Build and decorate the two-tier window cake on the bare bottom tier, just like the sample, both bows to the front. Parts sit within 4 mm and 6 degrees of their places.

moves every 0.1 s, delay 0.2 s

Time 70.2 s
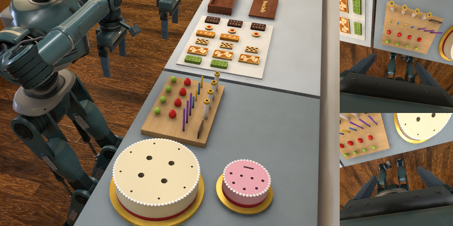C541 R460665495501600500470500405110e421624431 L502668556499600500471500404110e485627627

hold
R500497500 L500497500
R500490500e500491500 L500490500e500491500
R500483500e500482500 L500483500e500482500
R500479500e500478500 L500479500e500478500
R500482500e500480500 L500482500e500480500
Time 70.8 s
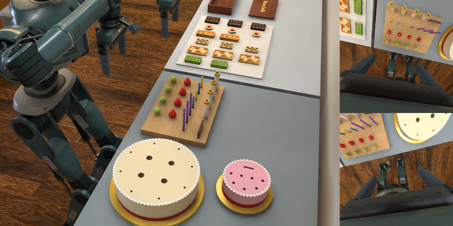C541 R460662495501600500470500405110e421622431 L502665556499600500471500404110e485626627

R500488500e500487499 L500488500e500487500
hold
L500500500
hold
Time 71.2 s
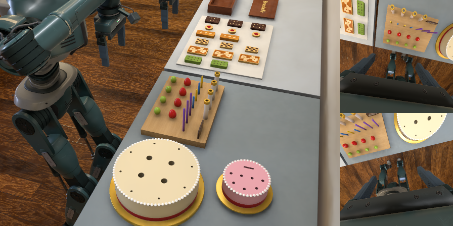C541 R460655495501600500470500405110e421614431 L502658556499600500471500404110e485618627

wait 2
B500499500
B501496501
B502492503
B502489504
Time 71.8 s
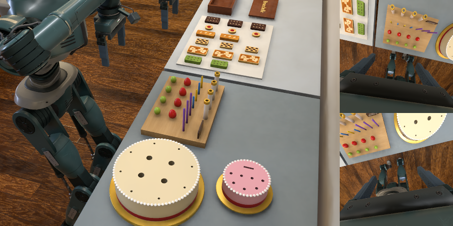C541 R460655495501600500470500405110e421614431 L502658556499600500471500404110e485618627

B503486504
B504483505
B505479506
B505477507
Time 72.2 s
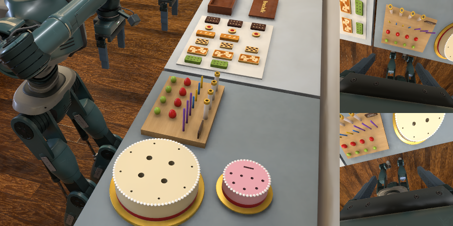C541 R460655491501600500471500404110e422614427 L501658553499600500472500404110e484618623

B505474508
B506472509
B507470509
B507468510
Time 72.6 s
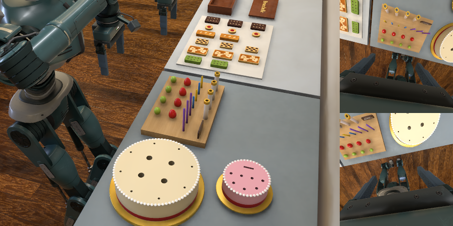C541 R460655482501600500473500404110e424614418 L500658545499600500474500403110e482618615

B507466511
B508464511
B508463511
B508462511
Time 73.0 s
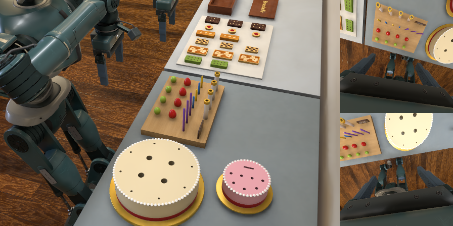C541 R461655470501600500476500403110e427614405 L499658534499600500477500403110e479618604

B508461512
B509461512
B509461512
B509461512
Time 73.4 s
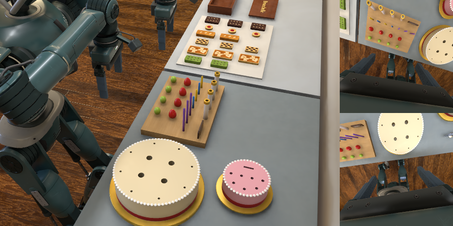C541 R462655456501600500479500402110e430614389 L498658521499600500480500402110e475618590

B509461512
B508461512
B508462512
B508464511
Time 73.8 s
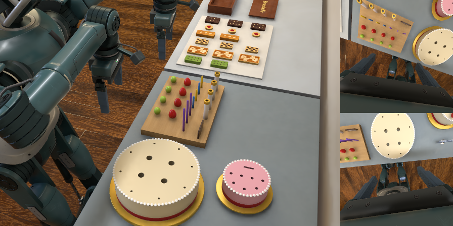C541 R465655441501600500483500401110e435614374 L498658508499600500484500401110e473618576

B508465511
B507467510
B507469510
B506471509
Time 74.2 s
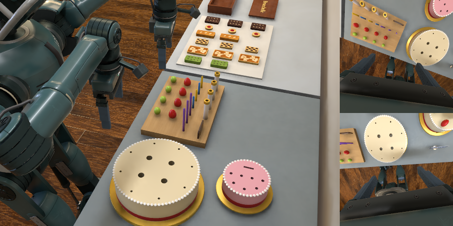C541 R467655428501600500486500401110e440614359 L498658495499600500487500401110e470618562

B506473508
B505476507
B505479507
B504481506
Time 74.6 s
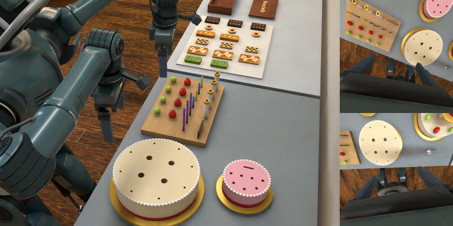C541 R469655417501600500489500401110e444614347 L498658485499600500490500401110e469618552

B503484505
B502488504
B502491503
B502494502
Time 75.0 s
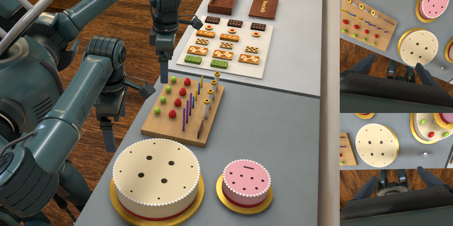C541 R471655410501600500491500400110e447614340 L499658478499600500492500400110e468618544

hold
hold
hold
hold
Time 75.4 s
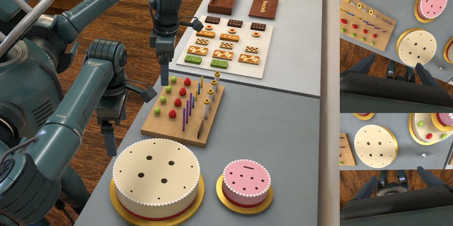C541 R472655407501600500491500400110e448614337 L499658476499600500492500400110e468618542

hold
R500499497500498498500 L498509506500500499460
R500498494501495496500 L496519514500501497460
R500496491501491493500 L493530523499502495460
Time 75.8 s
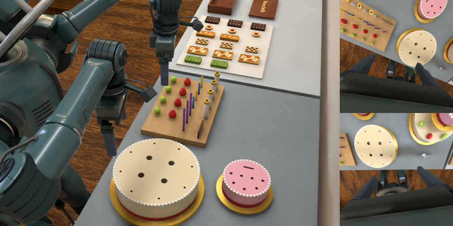C541 R471655407501600500491500400110e448614337 L499658476499600500492500400110e468618542

R500496488502488490500 L491538528499502493460
R500495486502487489500 L490542532499502493460
R500495485502487489500 L490543532499503493466
R500495486501487490500 L490543532499503493500e469523531
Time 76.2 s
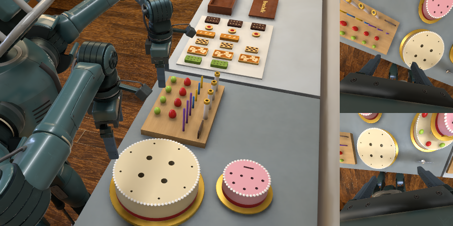C541 R472654404511599503504502400110e444616332 L496670485506600499490500400079e463625553

R500494486501487489500 L490543532499502493500
R500494486502487489500 L490542532499502493500
R499494485502487490500 L489543532499502493500
R498492477502488491500 L490543532499502493500
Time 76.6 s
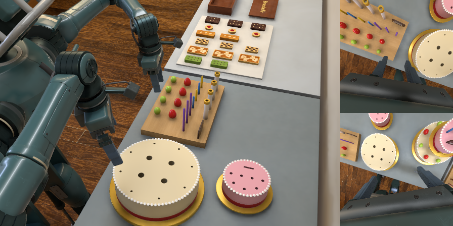C541 R472651397525596508524502403110e435621325 L492689499517599497487500401045e449636567

R497490470501490491500 L490543532499503493500
R496490469501494494500 L490543531500503493500
R496491474500497498500 L492542528500502494500
R498495485 L498538519500501496500
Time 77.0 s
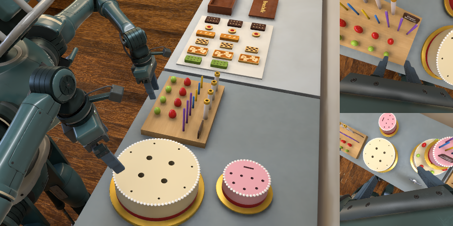C541 R471648388537591517541500409110e423629316 L487708513527596495483499401045e430647577

L504531509
L504517502500500499500
L502505500
hold
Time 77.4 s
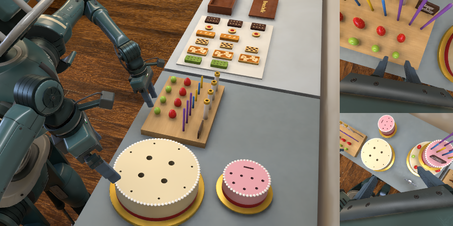C541 R470645381538591518543500410110e417633314 L486724521533594494481500402045e421651579

hold
hold
hold
hold
L502506500
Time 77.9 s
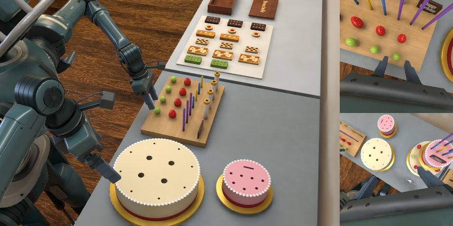C541 R470646381538591518543500410110e417633314 L486725521534594494481500402045e422651578

L504512499
L506518499
L507520499
L506517498
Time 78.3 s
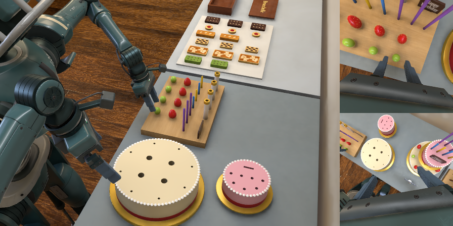C541 R470646381538591518543500410110e417633314 L488729521534594494481500402045e424651578

L504512499
L502506500
hold
hold
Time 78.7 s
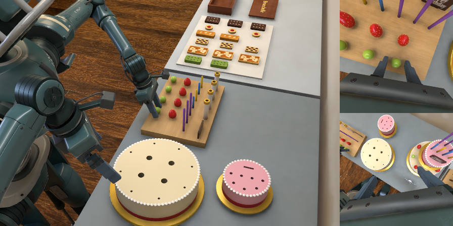C541 R470646381538591518543500410110e417633314 L490735520534594494481501402045e429652577

L500500500499500500476
hold
L500500500
hold
hold
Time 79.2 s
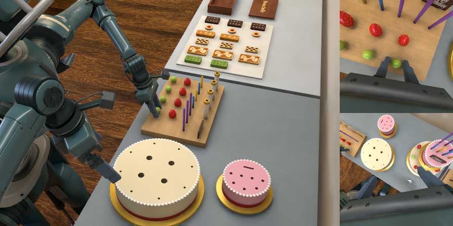C541 R470646381538591518543500410110e417633314 L490736520534594493481500402033e429652577

hold
L500500500500501500496
hold
hold
hold
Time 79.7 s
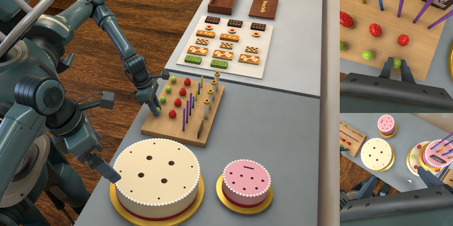C541 R470646381538591518543500410110e417633314 L490736520534594493480500402024e429652577

hold
L500491500
L500481499
L501472497
L503467492
L508468478500501500500e519492496
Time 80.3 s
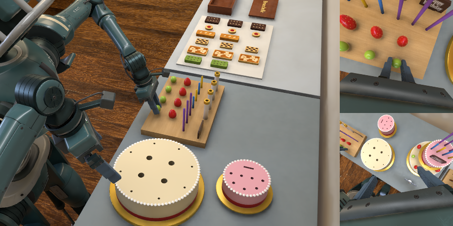C541 R470646381538591518543500410110e417633314 L490732520534594493480500402024e428651577

L513474462e540490489
L517481452500502500500e553488479
Re498500500 L518487449
L518489448500502500500
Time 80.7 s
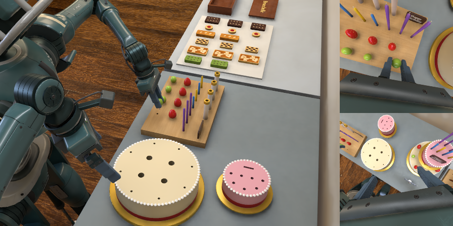C541 R470645381538591518543499410110e417632314 L493719511534594493479500402024e435648575

L517490447
L518490447499502500500
L518490448499503499500
L517490448
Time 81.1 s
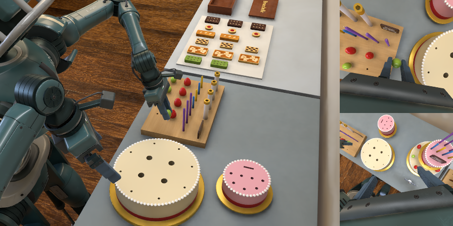C541 R470646381538591518543499410110e416632314 L501713489533594492477500403024e459644562

L517489448500502499500
L518489448500502500500e528492452
L518490449500502500500e523493453
L518490449499502499500e519496452
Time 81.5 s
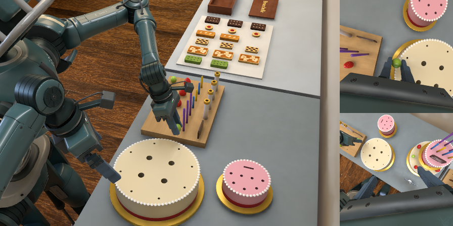C541 R470646381538591518543499410110e416632314 L509709466534594491474500404024e475642543

L517493451499502499500
L512505465
L506516481
L502515494
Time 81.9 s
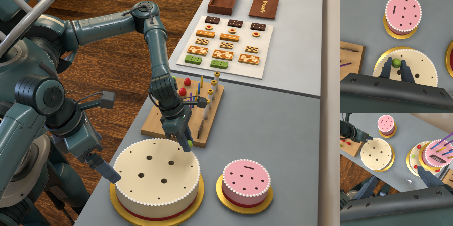C541 R470646381538591518543499410110e416632314 L517705445533594490471500404024e484640522

L501506499500501500500
hold
hold
hold
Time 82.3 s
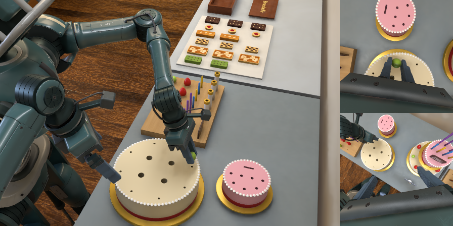C541 R470646381538591518543500410110e416632314 L519710440534594489470500404024e485643517

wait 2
L500501501
L501503501
L501505502
L501505502
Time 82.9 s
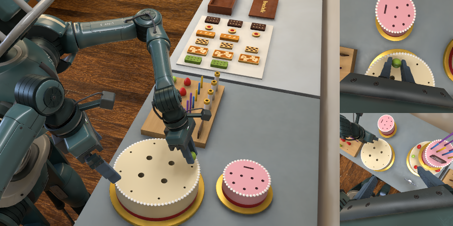C541 R470646381538591518543500410110e416632314 L519710440533594489470500405024e485643517

L501505502
L501505501
L501505500
L500505500
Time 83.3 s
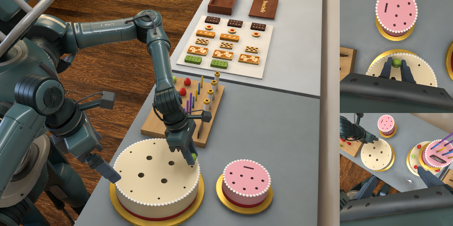C541 R470646381538591518543500410110e416632314 L519712441533594489470500405024e485644517

L499505500
L499505500
L500505500
L500505500
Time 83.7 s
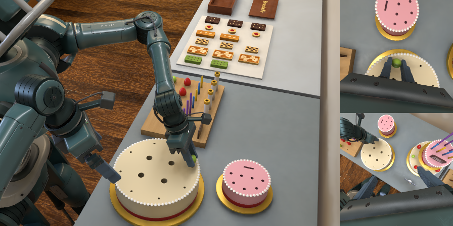C541 R470646381538591518543500410110e416632314 L519715441533594489470500405024e485645517

L500504499
L500504499
L501505500
L500505500
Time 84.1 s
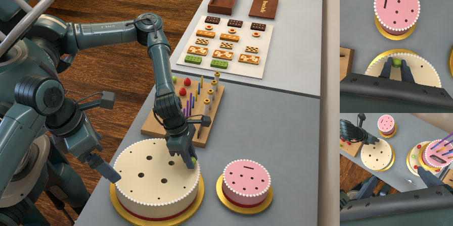C541 R470646381538591518543500410110e416632314 L519717440533594489470500405024e485646517

L500504500
hold
hold
hold
